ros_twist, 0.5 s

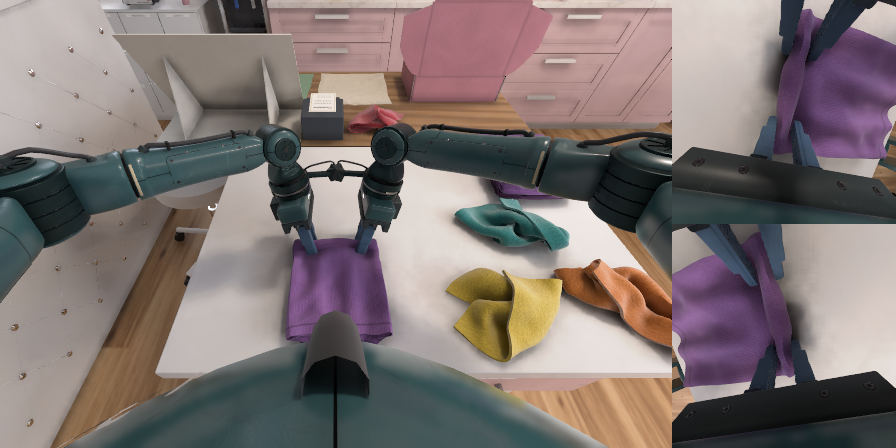R 468 -51 819, -22 21 -95, 97 1 -23, 21. L 466 49 819, -22 -21 -95, -97 0 22, 21. Base. Head 0 49. Camera 107 0 1288, 66 0 -75, 0 -100 0

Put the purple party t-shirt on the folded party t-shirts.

right_twist: {linear: {x: -0.009, y: 0.000, z: 0.002}, angular: {x: -0.01, y: 0.09, z: 0.00}}
right_gripper: {position: 0.008}
left_twist: {linear: {x: -0.008, y: 0.000, z: 0.000}, angular: {x: 0.01, y: 0.10, z: 0.00}}
left_gripper: {position: 0.005}
cmd_vel: {linear: {x: 0.000, y: 0.000}, angular: {z: 0.000}}
head: {pan: 0.00, tilt: 0.00}
